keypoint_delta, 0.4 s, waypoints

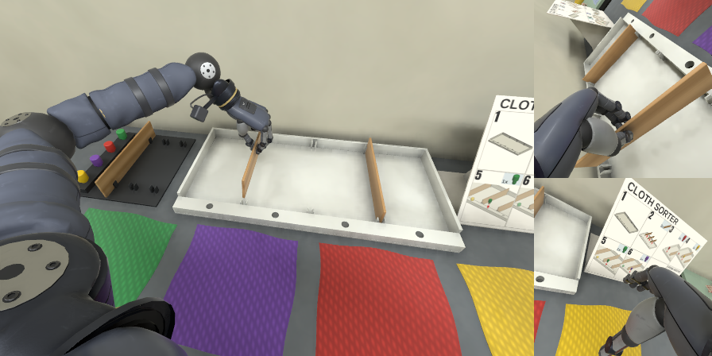R 461 331 194, 0 100 0, 53 0 85, 96, tips 15 -12 123, 21 106 124, 4 106 125, -13 107 122, -28 104 102. L -30 417 518, 2 99 13, -99 0 17, 0, tips 16 -40 124, 25 -54 125, 7 -54 125, -10 -43 55, -22 -42 51. Base. Head 32 46. Camera 519, 0 72 70, 100 0 0

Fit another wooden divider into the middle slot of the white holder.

R500500500 L648504482502500500502500500t507460476i493521490m497521487r500500500l501500500 E499500
